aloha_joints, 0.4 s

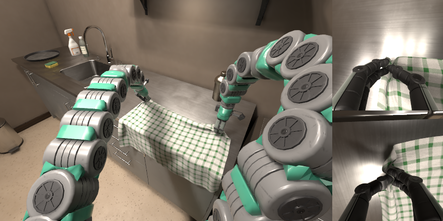R joints 22 5 13 26 -29 21 -142, 449 -458 45, 0 1 -100, -61 79 1, 0, tips 0 2 142, 12 8 147, -12 13 143. L joints -25 20 0 9 3 18 60, 849 -161 40, 45 -25 -86, -75 -63 -21, 0, tips 0 7 144, 12 -4 144, -12 -4 146. Camera 31 -28 593, 74 -25 -63, -32 -95 0
[-0.428, 0.350, 0.003, 0.150, 0.047, 0.319, 1.049, 0.00, 0.000, 0.007, 0.144, 0.012, -0.004, 0.144, -0.012, -0.004, 0.146, 0.376, 0.081, 0.235, 0.459, -0.509, 0.366, -2.473, 0.00, 0.000, 0.002, 0.142, 0.012, 0.008, 0.147, -0.012, 0.013, 0.143]

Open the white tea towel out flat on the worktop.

[-0.455, 0.376, -0.011, 0.161, 0.065, 0.179, 1.075, 0.00, 0.000, -0.029, 0.116, 0.012, 0.021, 0.128, -0.012, 0.028, 0.125, 0.329, 0.141, 0.271, 0.374, -0.528, 0.403, -2.599, 0.00, 0.000, 0.033, 0.116, 0.012, -0.025, 0.126, -0.012, -0.009, 0.132]
